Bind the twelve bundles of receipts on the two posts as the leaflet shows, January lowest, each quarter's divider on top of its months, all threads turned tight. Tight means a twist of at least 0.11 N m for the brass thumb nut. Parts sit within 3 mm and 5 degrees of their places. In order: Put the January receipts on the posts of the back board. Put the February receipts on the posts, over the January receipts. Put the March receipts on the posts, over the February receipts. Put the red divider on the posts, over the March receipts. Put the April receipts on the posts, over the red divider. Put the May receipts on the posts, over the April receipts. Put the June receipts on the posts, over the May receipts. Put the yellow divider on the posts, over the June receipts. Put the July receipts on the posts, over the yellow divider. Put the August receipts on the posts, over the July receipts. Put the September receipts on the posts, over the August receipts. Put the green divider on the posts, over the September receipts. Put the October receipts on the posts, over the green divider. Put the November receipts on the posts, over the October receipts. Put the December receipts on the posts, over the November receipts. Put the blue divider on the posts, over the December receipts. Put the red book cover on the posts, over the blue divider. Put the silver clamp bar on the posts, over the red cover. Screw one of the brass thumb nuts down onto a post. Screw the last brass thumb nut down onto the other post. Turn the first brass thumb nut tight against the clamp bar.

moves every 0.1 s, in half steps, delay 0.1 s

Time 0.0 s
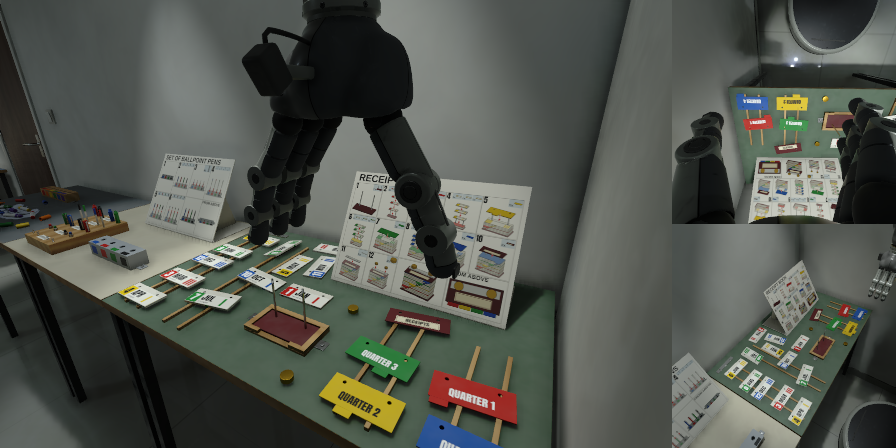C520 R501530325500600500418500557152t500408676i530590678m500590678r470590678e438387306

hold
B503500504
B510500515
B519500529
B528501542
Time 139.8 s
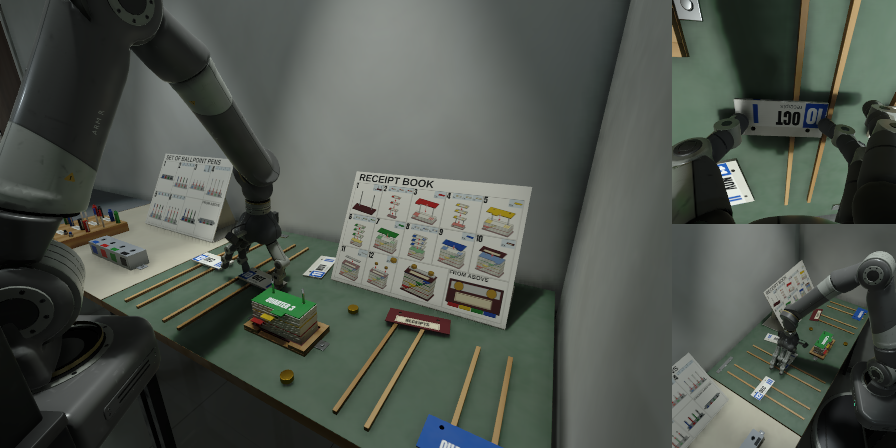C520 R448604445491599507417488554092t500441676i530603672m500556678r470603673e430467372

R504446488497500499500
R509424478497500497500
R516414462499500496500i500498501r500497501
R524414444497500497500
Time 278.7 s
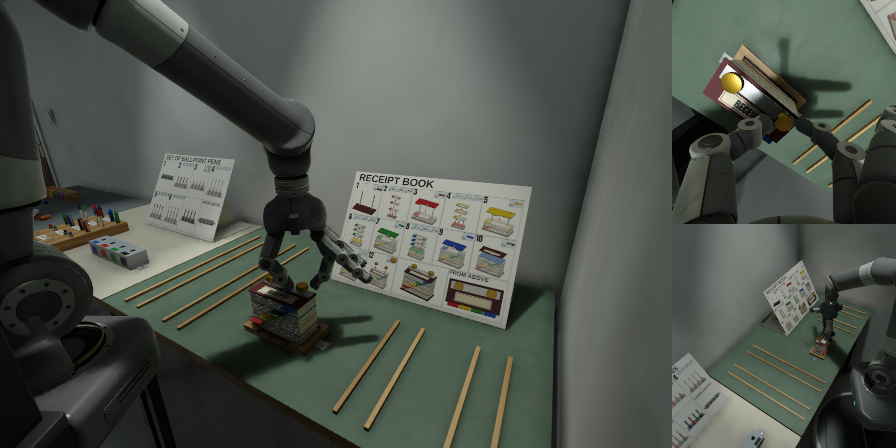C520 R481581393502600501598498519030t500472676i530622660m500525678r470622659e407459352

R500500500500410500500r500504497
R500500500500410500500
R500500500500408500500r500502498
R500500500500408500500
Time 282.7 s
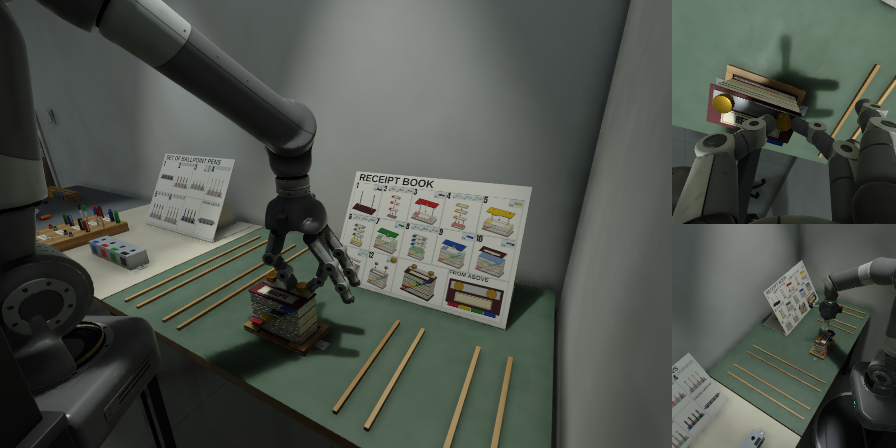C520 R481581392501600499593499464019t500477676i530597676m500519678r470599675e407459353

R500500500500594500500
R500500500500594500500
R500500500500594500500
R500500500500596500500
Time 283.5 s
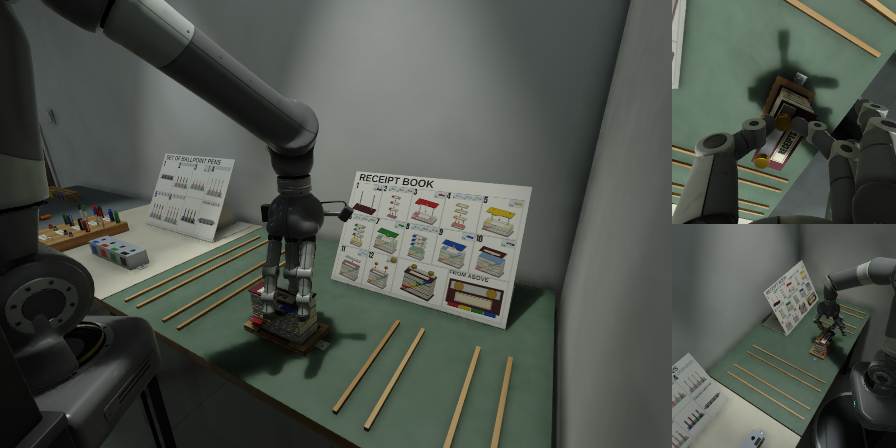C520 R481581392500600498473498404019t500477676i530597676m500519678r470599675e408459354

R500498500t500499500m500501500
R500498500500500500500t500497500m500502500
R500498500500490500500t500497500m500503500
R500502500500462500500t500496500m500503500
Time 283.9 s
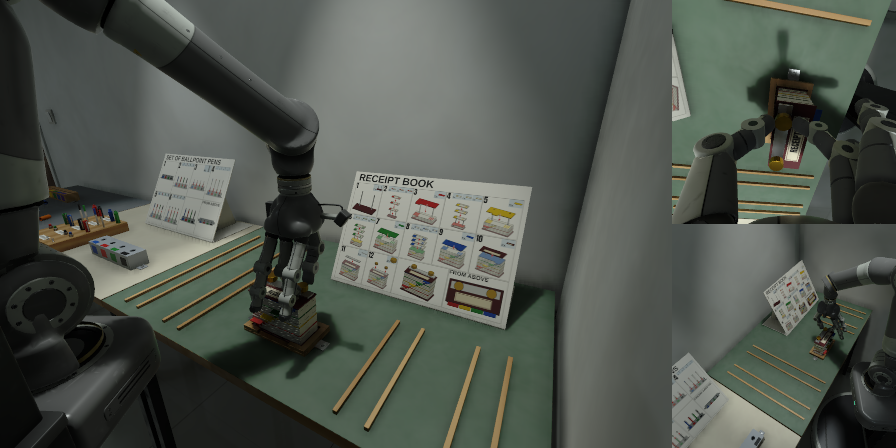C520 R481581392499600499454498411022t500476676i530597676m500521678r470599675e408459354

R500504500500436500500t500498500i500502499m500504500r500502499
R500506500500428500500i500514492r500513492
R500506500500436500500i500516491r500515491
R499502498500466500500i500515490r500514491
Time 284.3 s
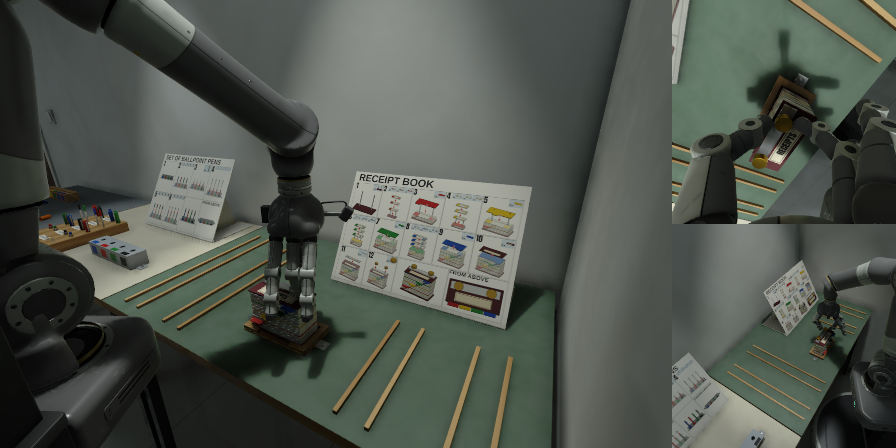C520 R481582392500600498493498400029t500473676i530601674m500525678r470602673e408459354

R500500500500490500500i500511492r500511491
Ri500510492r500510491
Ri500510492r500509492
Rt500505500i500507494m500494500
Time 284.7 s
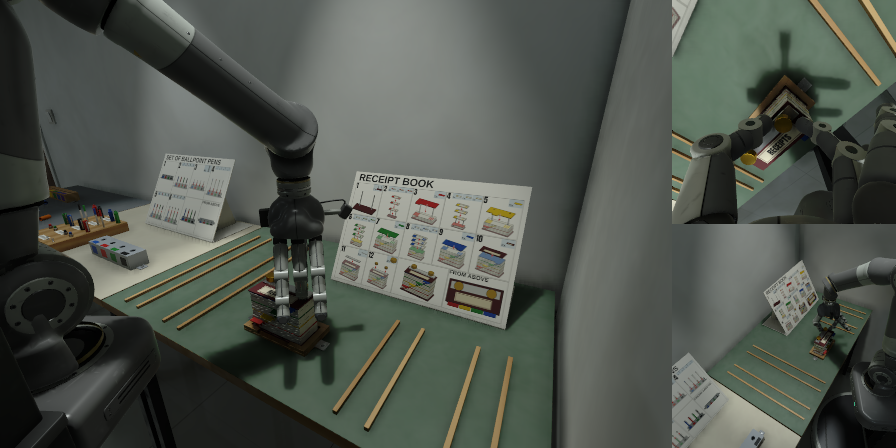C520 R481582392500600498510498400030t500473676i530618663m500526678r470616664e408459354

hold
Rt500505500m500494500
R501498502t500502500m500494500
Rt500505498m500492497r500503497
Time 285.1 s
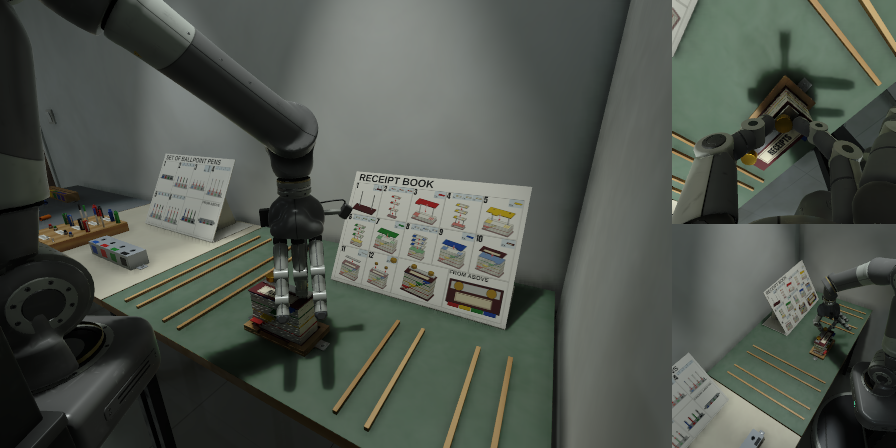C520 R481582392500600498509498400022t500476676i530624657m500521679r470621660e408459354

R500500500t500511496i500496503m500481492r500499500
R498500501500508500500t500518492i500492506m500472486r500496504
R498500501500528500500t500519492i500492506m500471486r500493505
R500500500500544500500i500492506r500494505
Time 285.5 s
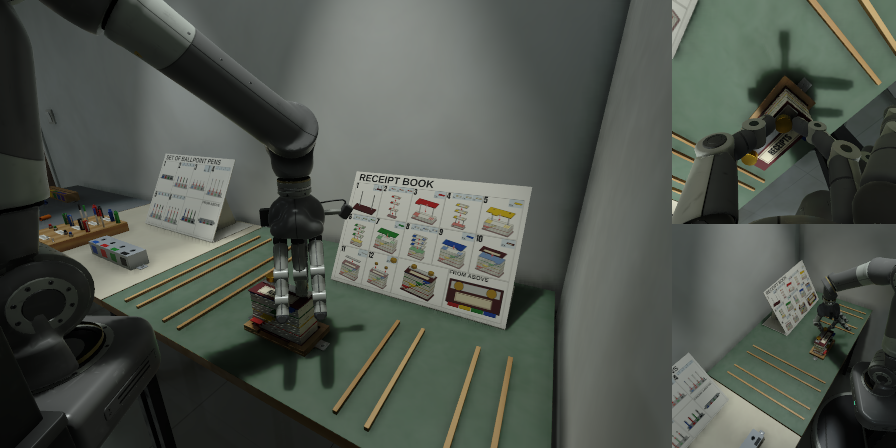C520 R481582393500600498507498400018t500478675i530620661m500519678r470617663e408459354

R500498500500550500500i500492506r500492505
R500498500500552500500i500492505r500492505
R500498500500552500500i500492505r500493505
R500498500500544500500i500492505r500492505
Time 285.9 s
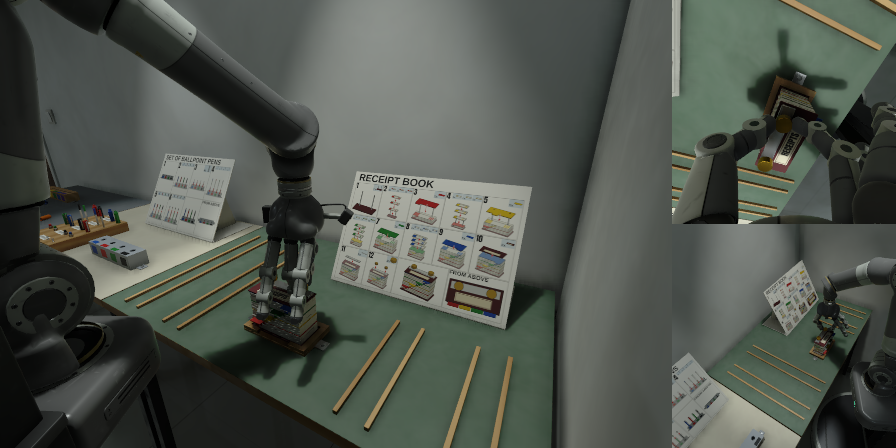C520 R481582393500600498470498405018t500478675i530611668m500519678r470608669e408459355

R498498501500524500500i500492505r500494503
Ri500492505r500500499
Ri500492504r500499500
Rr500496502
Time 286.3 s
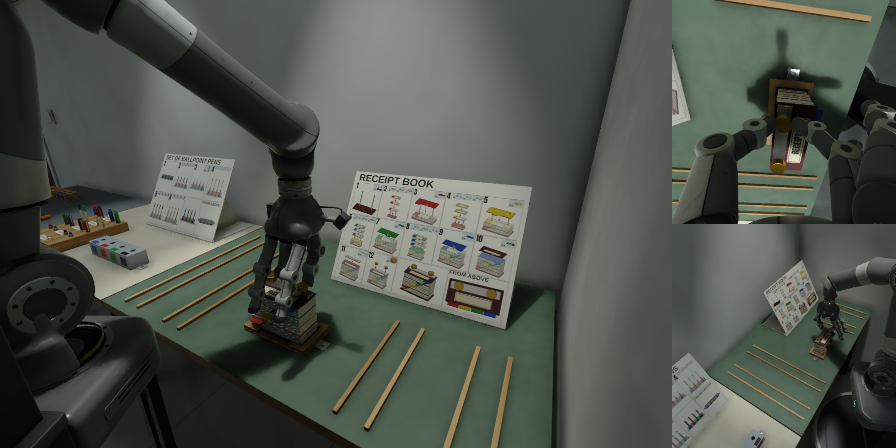C520 R481582393499600498451498413017t500478675i530601673m500519678r470601674e409459355

hold
Ri500498501r500495502
hold
Rr500497501
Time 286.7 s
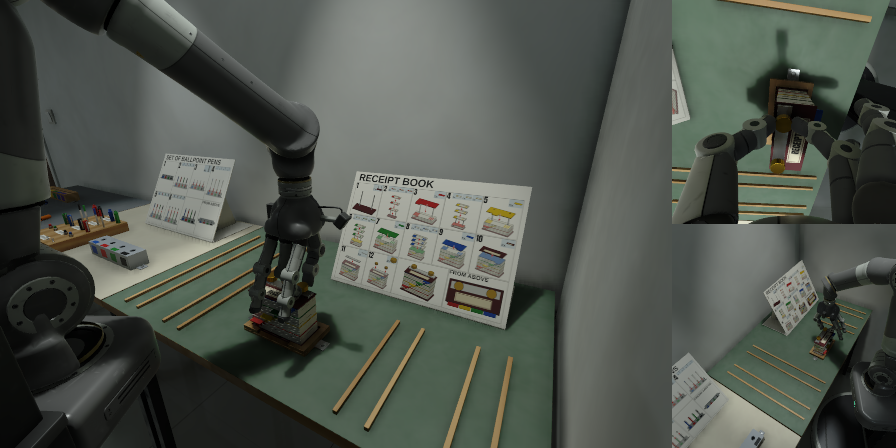C520 R481582393499600498451498413017t500478675i530596676m500519678r470597675e409459355

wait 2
R500498500502532499500
R500498500502558499500
R500498500500540500500
hold
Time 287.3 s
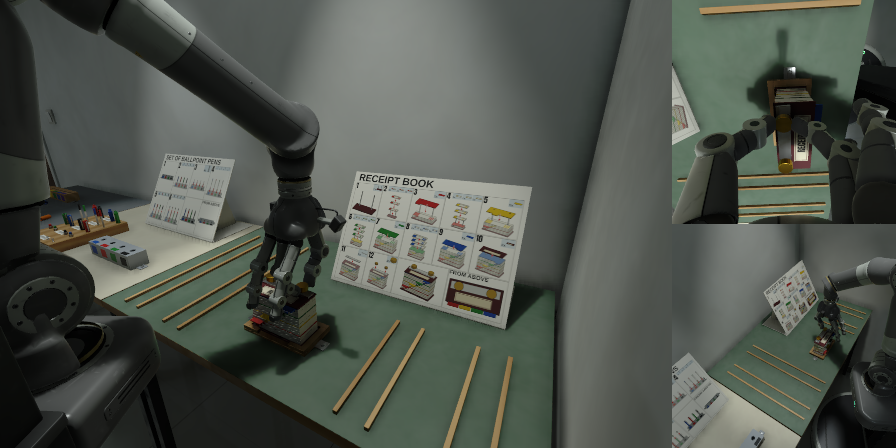C520 R481582393499600499433499426017t500478675i530595676m500519678r470595676e408459355

R501498502500502500500
hold
R500498500500506500500
R500498500500532500500
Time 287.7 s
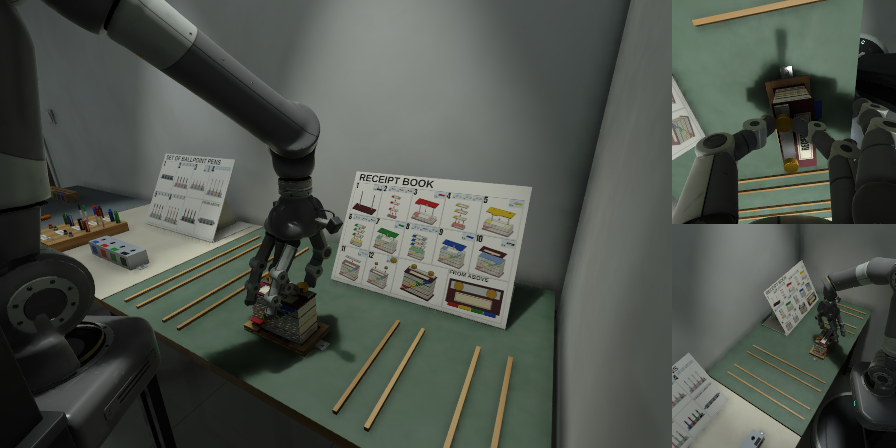C520 R481582393499600499429498430017t500478675i530595676m500519678r470595676e409459355

R500498500502554499500
R500498500502538499500
R500498500500514500500
hold
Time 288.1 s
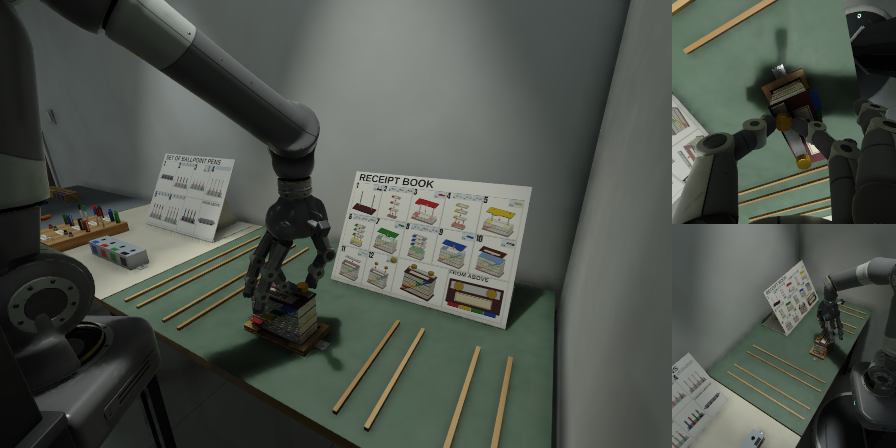C520 R481582393499600500413499451017t500478675i530595676m500519678r470595676e408459355

hold
Rt500514495m500478491
R502496499t500505499m500492498
Rt500499500m500501500
R502494499500496500500t500498500m500502500
R500484500500488500500t500497499m500503499
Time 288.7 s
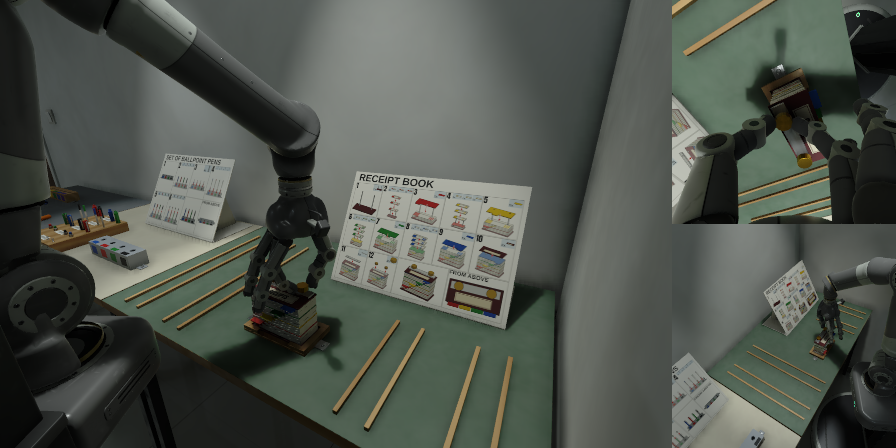C520 R481582393499600499412498452019t500477676i530595676m500520678r470595676e408459355

R496474501500474500500t500496499m500503499
R488470507500446500500t500495500i500514492m500506500r500514492
R474472516500422500500i500519489r500517491
R458482526500412500500t500497501i500520488r500517490
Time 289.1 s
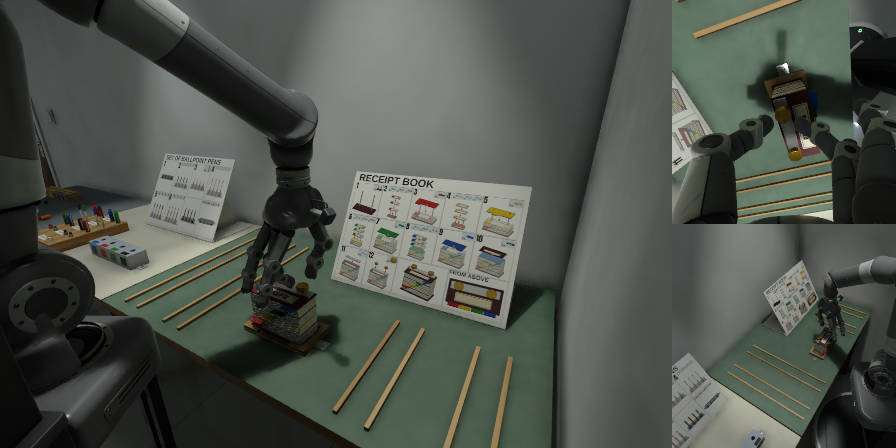C520 R480577394499600499426499432027t500473675i530597675m500524678r470597675e406458351

R447494535500410500500i500517488r500515490
R444504538500412500500i500512491r500513490
R449510534500418500500r500510492
R467522521500450500500i500504497r500506495
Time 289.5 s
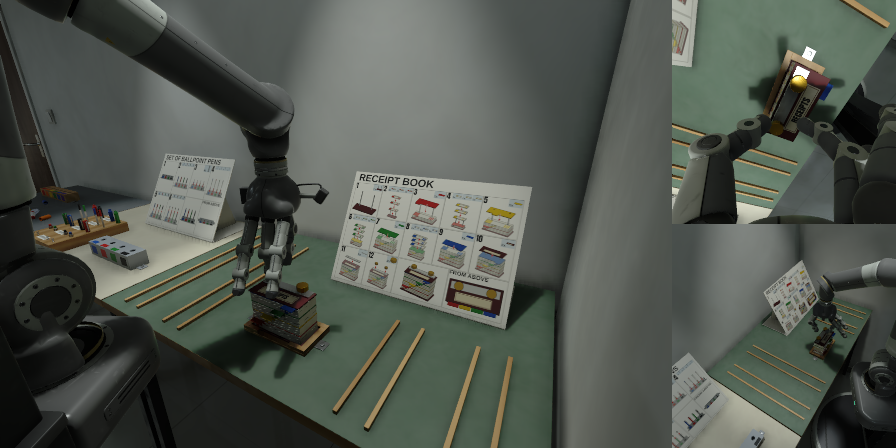C520 R471575399500600499478499402033t500471676i530619662m500527678r470616664e402458346

R486534507
R497530503501500502500
R500518500i500501499
R499508498i500502498
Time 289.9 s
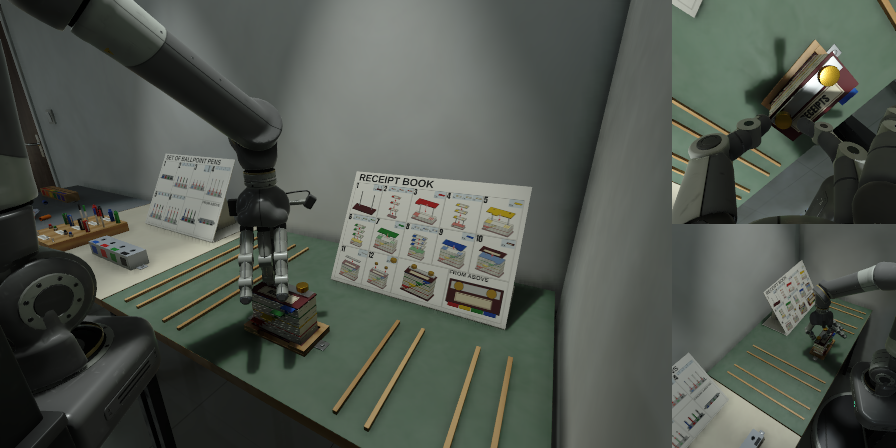C520 R464581404500600498509498400033t500471676i530623658m500527678r470625657e403458349

R500502500
hold
hold
R501500502t500504500i500502498m500496500
Rt500505500m500495500
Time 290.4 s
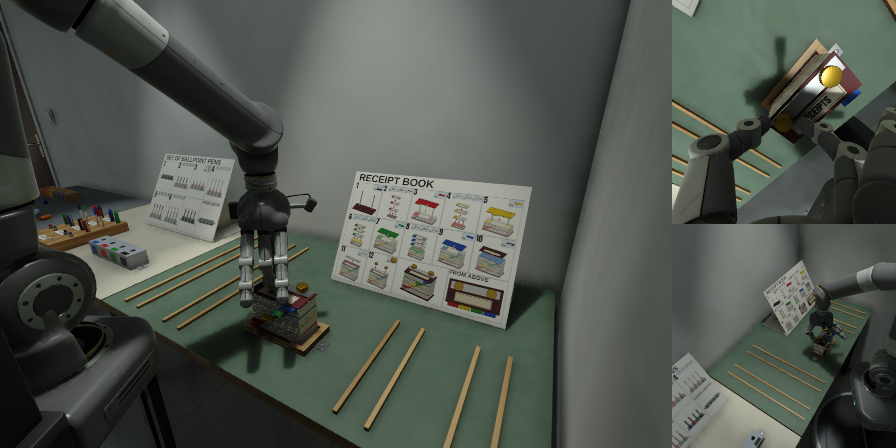C520 R464582403500600499509499400033t500471676i530623659m500527678r470625657e403458349

R501500502t500505500m500495500
Rt500505500m500495500
Rt500505500m500495500
R500500500500504500500t500505500m500499500
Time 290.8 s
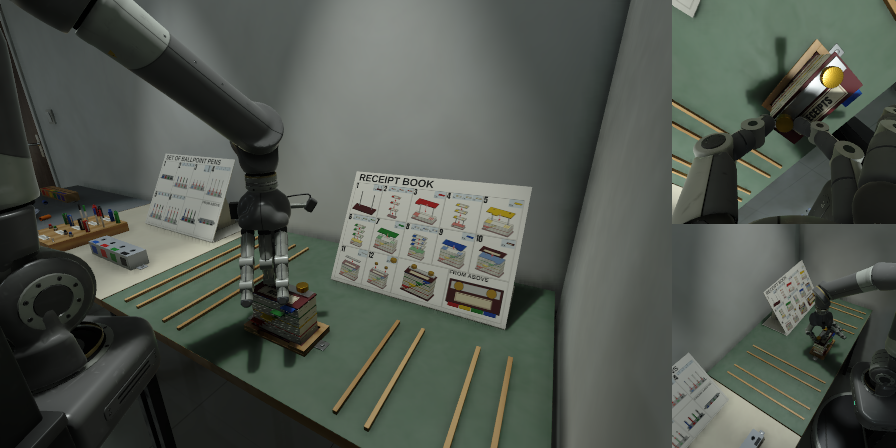C520 R465582404500600499509499400022t500476676i530622660m500522678r470625657e403458349

R500500500500526500500t500501500m500498500
R500500500500546500500t500507497i500501499m500488495r500497502
R500500500500534500500t500513494i500497502m500477490r500494505
R500500500500512500500t500518492i500494505m500470486r500493506
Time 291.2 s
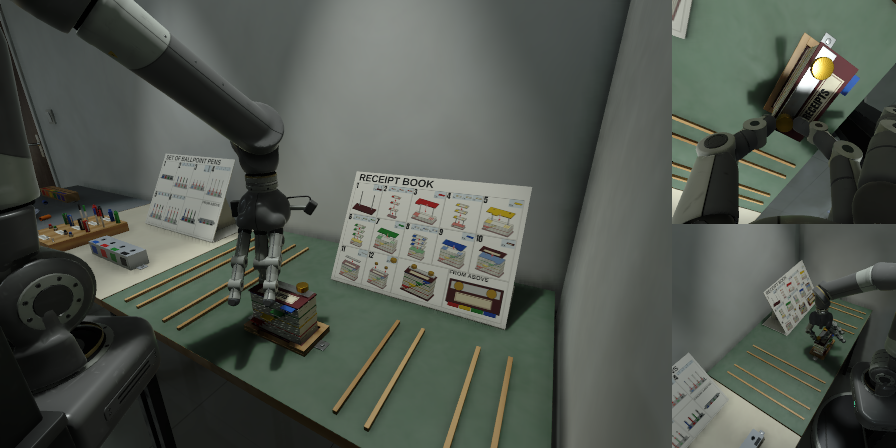C520 R465582404500600499487499401019t500479676i530621660m500521678r470623659e403458350

Ri500492506m500472487r500492506
Rt500517493i500494504m500472488r500492506
R500498500500504500500i500496503r500492506
R500498500500522500500i500499501r500492505
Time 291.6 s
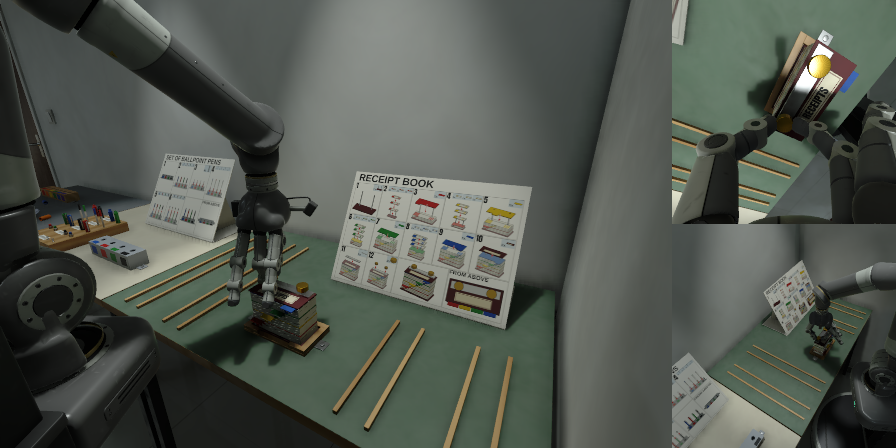C520 R465582404500600499484499401017t500479675i530608670m500520677r470614666e403458350

R500498500500540500500r500492505
R500498500500530500500r500492505
Rr500492505
Rr500492504
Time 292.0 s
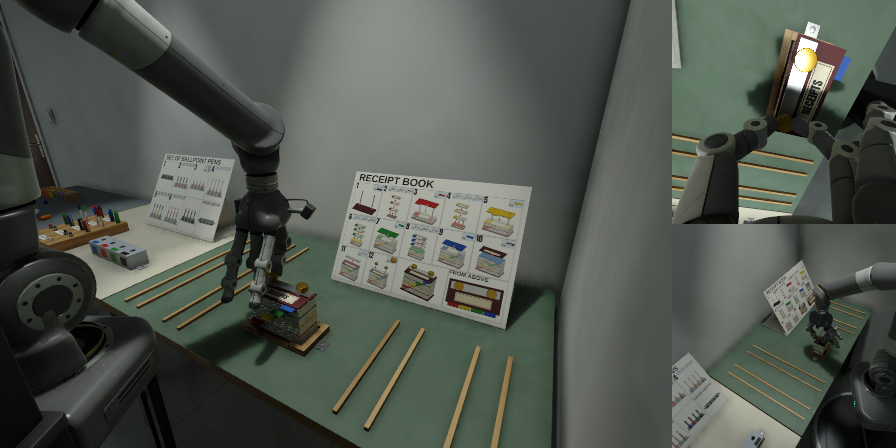C520 R465582404499600498464498407017t500479675i530608670m500520678r470604672e403458350

hold
R500498500500504500500
R500498500500524500500i500499500r500496501
R500498500500540500500
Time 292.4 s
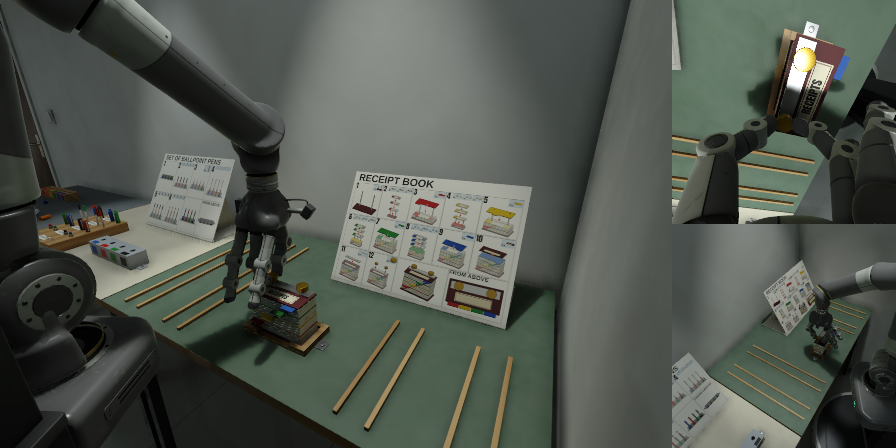C520 R465582404499600498461498408017t500479675i530608670m500520678r470597675e404458350

R500498500500530500500
Ri500495503
Ri500493504
hold
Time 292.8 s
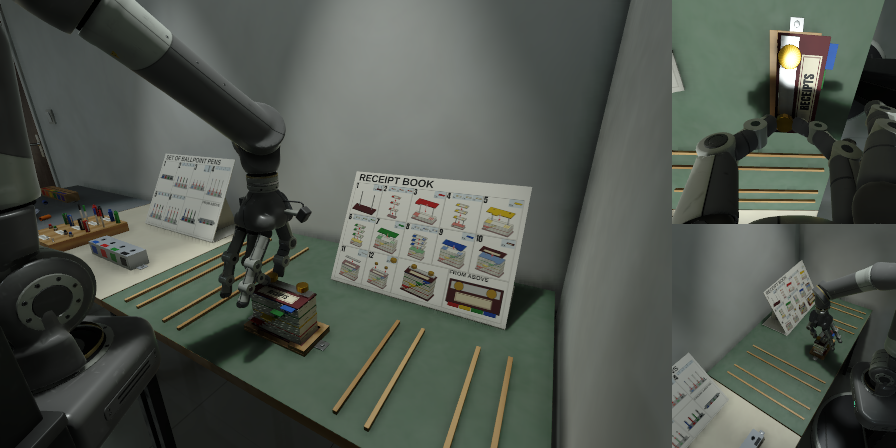C520 R465582404499600498446498416017t500479675i530605672m500520678r470594676e404458350

R500498500500504500500
R500498500500524500500i500497501
R500498500500542500500
R500498500502530499500i500497501
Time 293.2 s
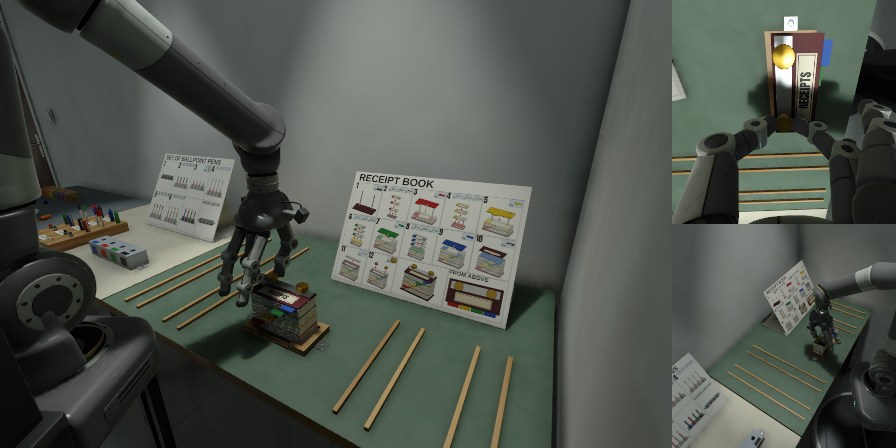C520 R465582404499600498436498423017t500479675i530599675m500520678r470594676e404458350

Ri500497501
R500498500500502500500
hold
Rt500513495i500499500m500478491
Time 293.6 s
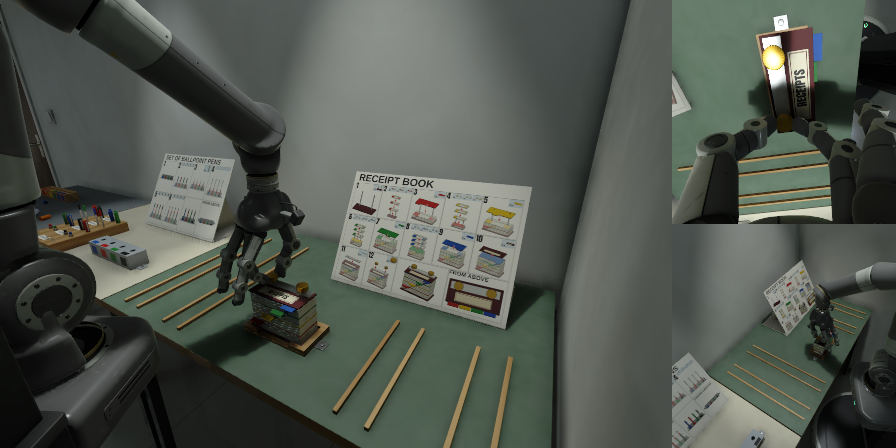C520 R465582404499600499430498429017t500479675i530596676m500520678r470594676e404458350

Rt500504499i500501500m500492498
R500496500t500499500m500501500
Rt500498500m500502500
R500496500500496500500t500497499m500503499
R499498498500468500500t500497499m500503499
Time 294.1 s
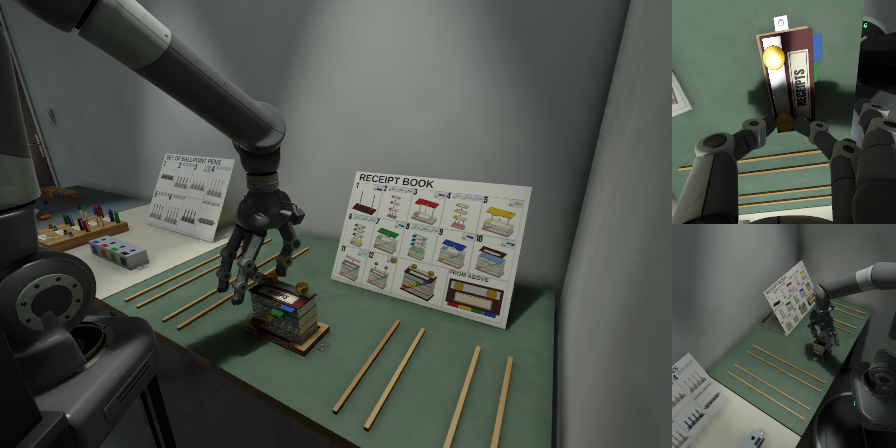C520 R465582404499600499430498429022t500477676i530597676m500522678r470594676e404458350

R499500498500440500500t500497500i500503498r500504498
R499502498500428500500t500497500i500511494m500502500r500512494
R500502500500426500500t500498501i500517490r500516491
R500502500500426500500t500498501i500516490m500501501r500521488
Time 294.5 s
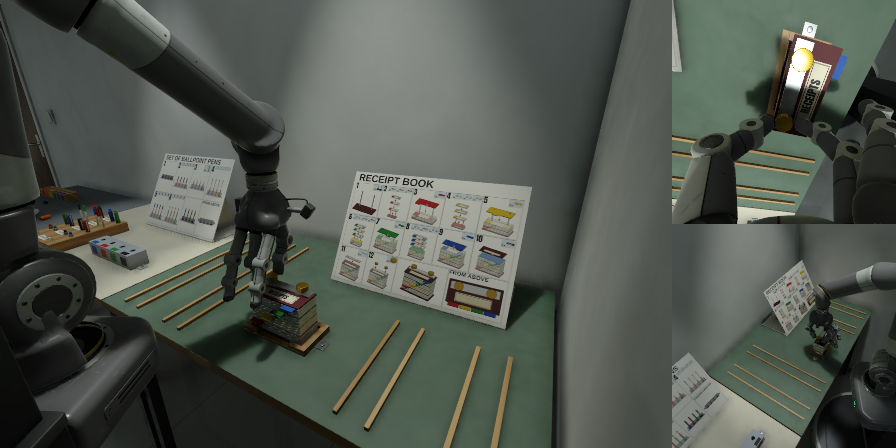C520 R465582404500600499469498405027t500474675i530603672m500525677r470601673e403458350

R500502500500432500500i500516489r500514491
R500500500500458500500i500512491r500511492
Ri500508493r500508494
hold
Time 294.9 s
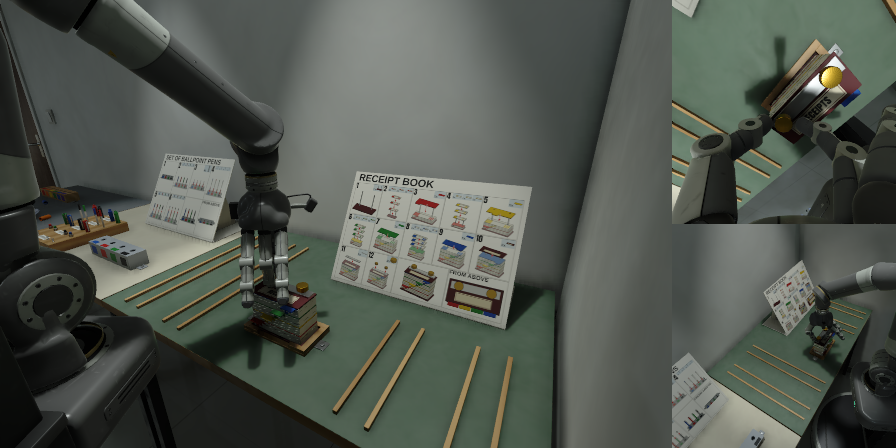C520 R465582404500600498509498400030t500473676i530622659m500526678r470619662e403458350

R500500500i500502498r500504497
Ri500505496
Ri500505496
hold
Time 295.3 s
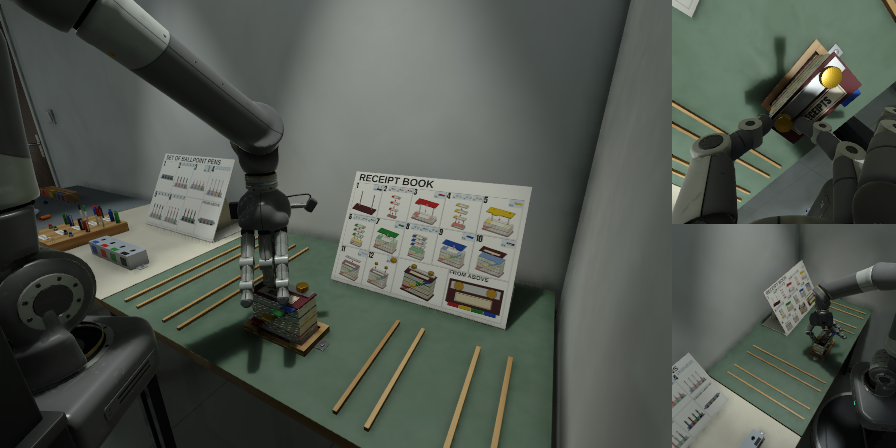C520 R465582404500600498509498400030t500473676i530623659m500526678r470625657e403458349

R500502500
hold
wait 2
Rt500505500m500494500
hold
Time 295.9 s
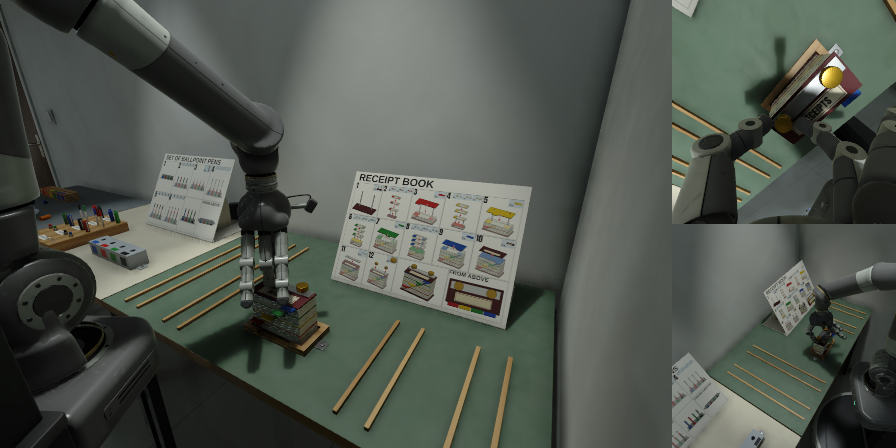C520 R465582403500600498509498400030t500473676i530623658m500526678r470624657e403458350

Rt500505500m500494500
Rt500505500m500494500
Rt500504499i500501499m500494498
Rt500511496i500498502m500483493r500497503
Rt500517492i500494505m500473487r500493506
Rt500519491i500491507m500471486r500491508
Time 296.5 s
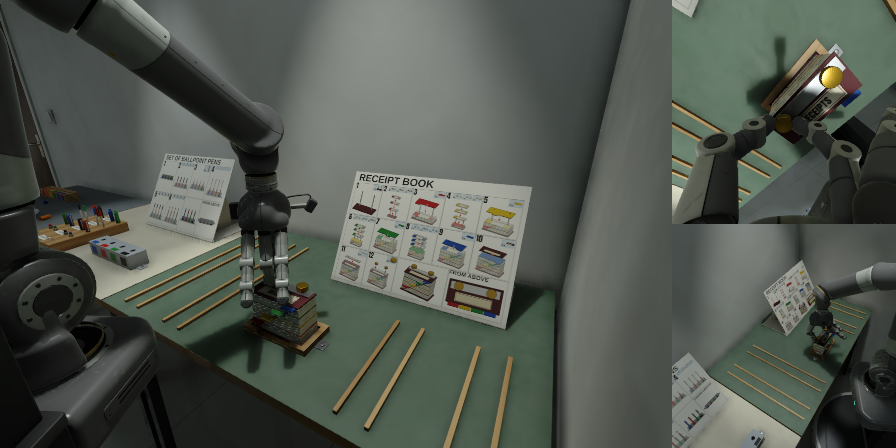C520 R465582403500600498509498400019t500477676i530622659m500520678r470624658e403458350

R500498500t500520492i500491507m500471487r500492506
Ri500494505r500492506
Rt500519493i500497502r500493505
hold
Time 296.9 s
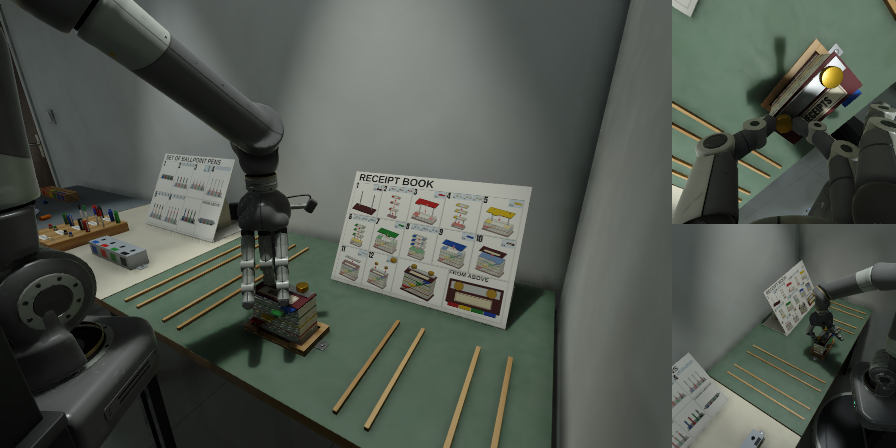C520 R465582403500600498509498400017t500478675i530610669m500519678r470611668e403458350

R500498500500510500500i500498501
R500498500500532500500i500497502r500501499
R500498500500546500500
R500498500500548500500i500496502
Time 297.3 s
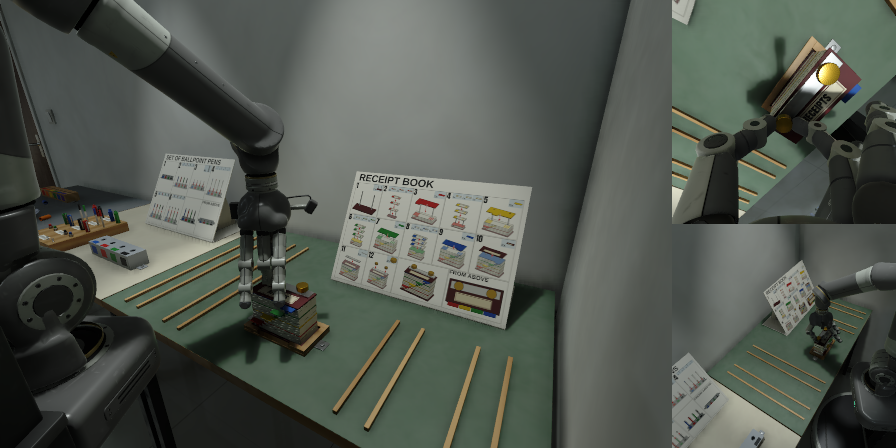C520 R465582404500600498497498400017t500479676i530607670m500519678r470606672e403458350

R500498500500538500500i500499501
hold
R500498500502504499500i500499501
Ri500502499
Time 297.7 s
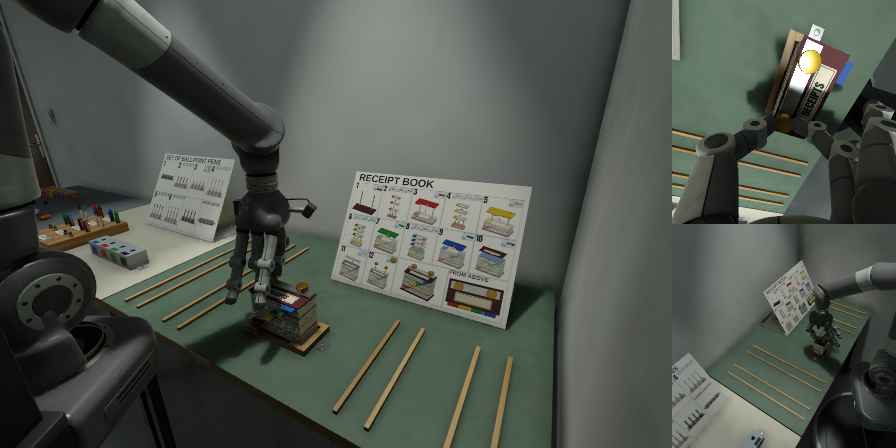C520 R465582404499600498472498404017t500479676i530606672m500519678r470603673e403458350

hold
hold
hold
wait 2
R500498500500524500500
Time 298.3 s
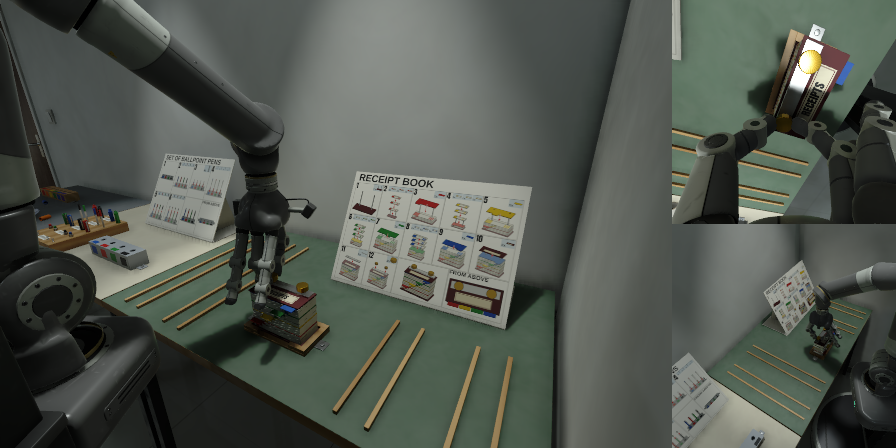C520 R464582404500600499472499404017t500479676i530606672m500519678r470603674e403458350

R500498500500544500500
R502498499500532500500
R504498499500512500500
hold
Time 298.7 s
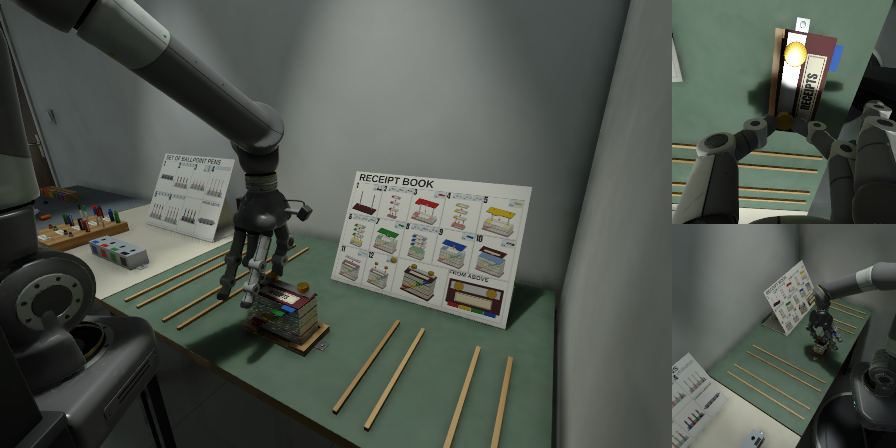C520 R464582404499600499452499412016t500479676i530606672m500519678r470603674e403458350

hold
Rt500514495i500501499m500478491r500504498
R502498499t500505498i500501500m500492497r500501499
Rt500499500m500501500r500499500
R502496499i500501499r500499501
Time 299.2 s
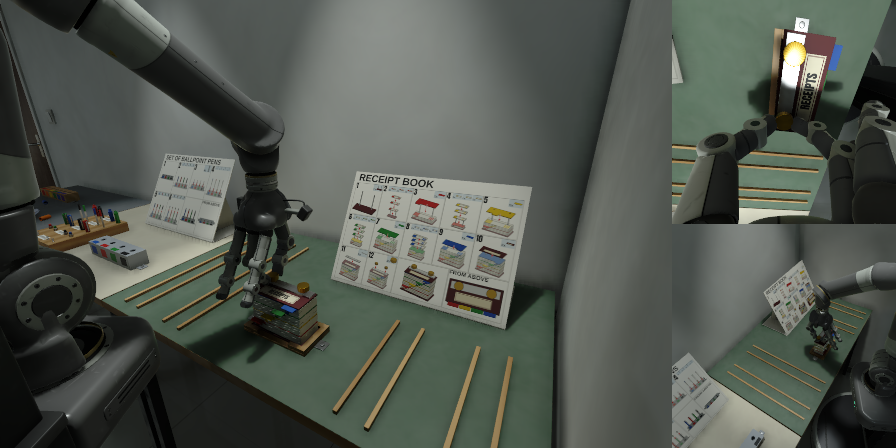C520 R464582404499600499452499412017t500479676i530605672m500519678r470604673e403458350

R502488499t500498500m500501500
R501478497t500498500m500501500
R500462500t500492500i500506496m500507500r500507496
R498446501t500484500i500513491m500515500r500512492
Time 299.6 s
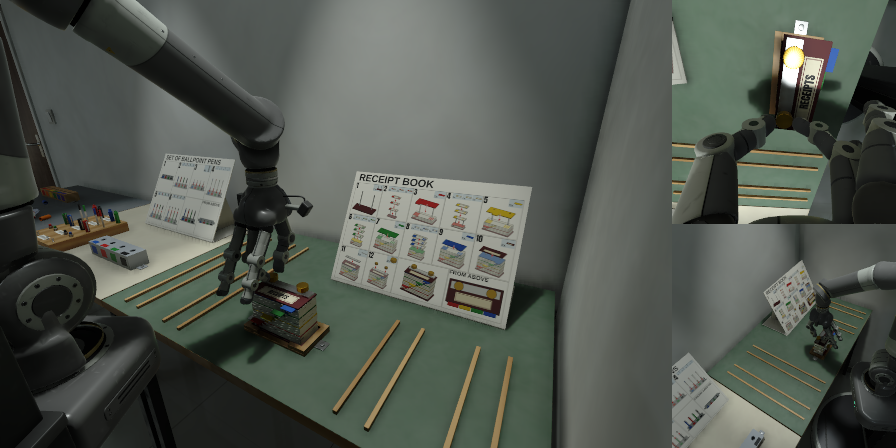C520 R465579404499600499452499413021t500477676i530606672m500521678r470604673e402458348

R498430501t500477500i500514490m500522500r500513490
R499424498i500511491m500518500r500508494
R502430499i500507494r500511491
R500440500i500505496r500511490
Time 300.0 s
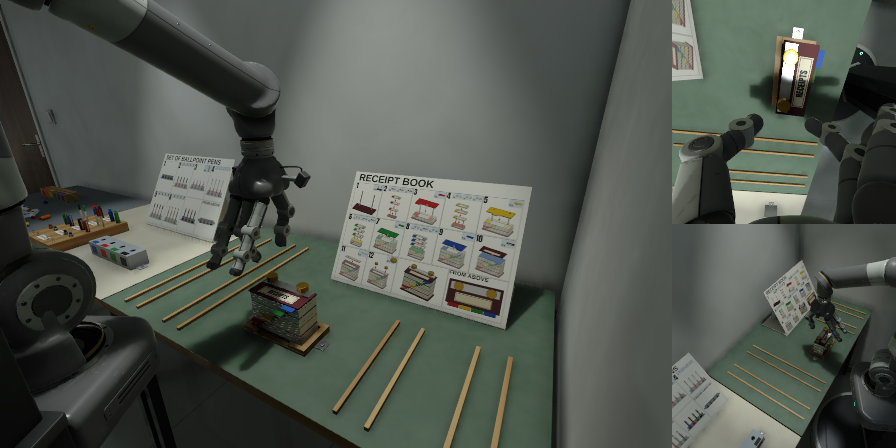C520 R464564403500600499452499412060t500458676i530619662m500541678r470613667e399458340

R500458500r500509492
R500474500i500504496r500505496
R501488502r500505496
hold
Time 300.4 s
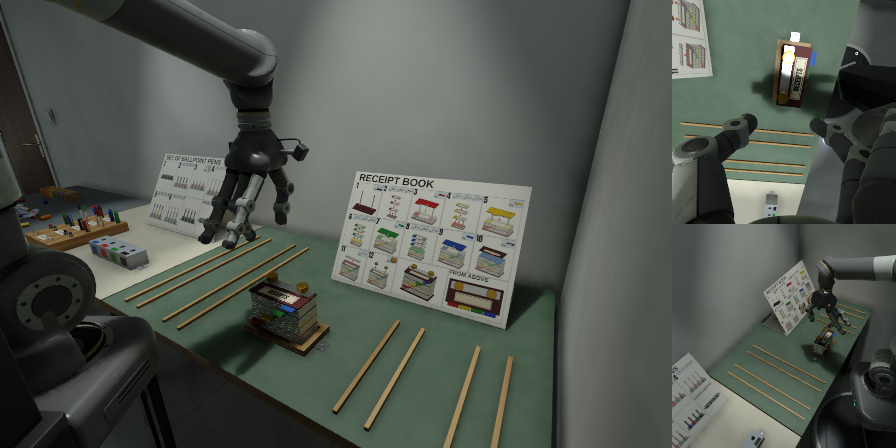C520 R465554403500600499452499413069t500453676i530623658m500545678r470619662e397458337

Rr500504496
hold
hold
hold
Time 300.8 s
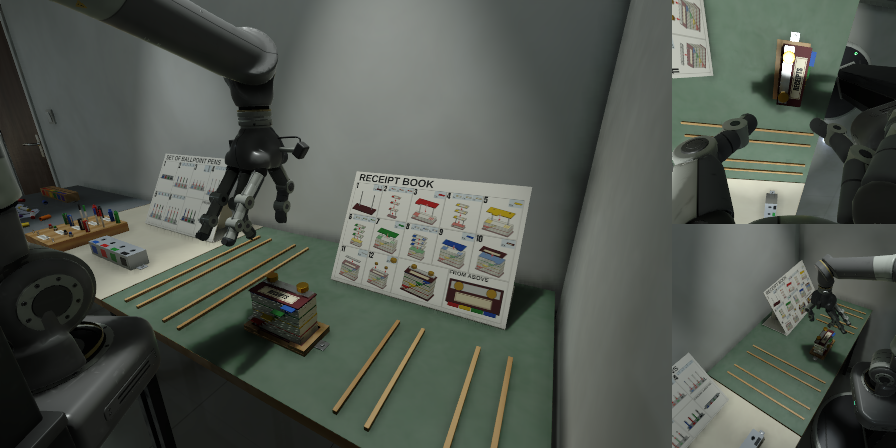C520 R465554404499600499452499412069t500452676i530624657m500545678r470624658e397458338

hold
R500502500
hold
hold
hold
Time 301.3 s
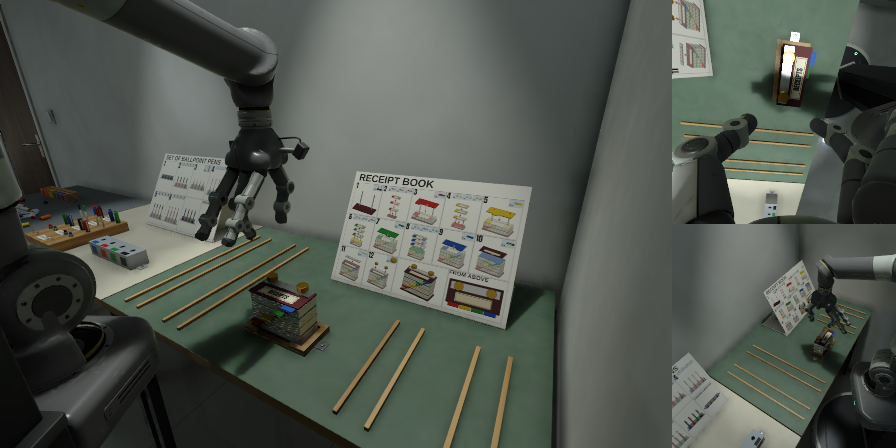C520 R465554404499600499452499413069t500452676i530624657m500545678r470624657e397458338

hold
hold
hold
hold
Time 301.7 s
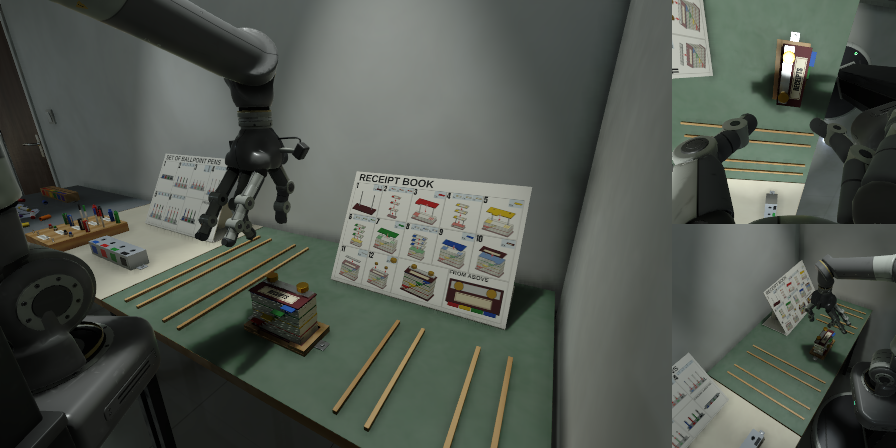C520 R465554404499600499452499413069t500452676i530624657m500545678r470624657e397458338

hold
hold
hold
hold
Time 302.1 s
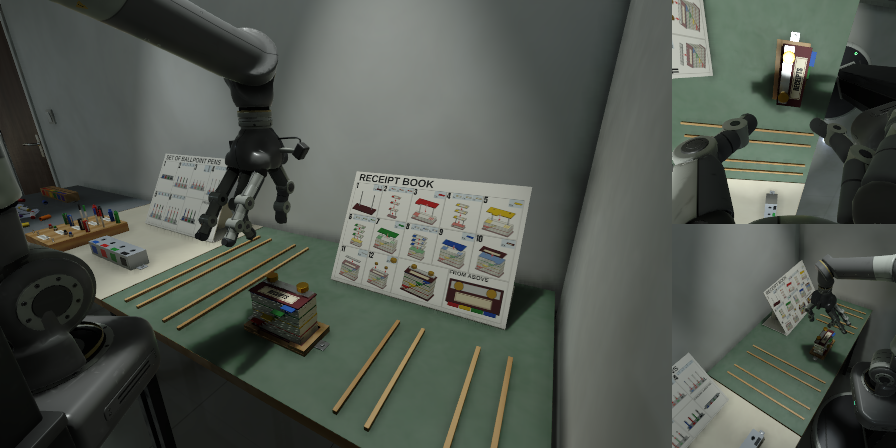C520 R465554404499600499452499413069t500452676i530624657m500545678r470624657e397458338

done
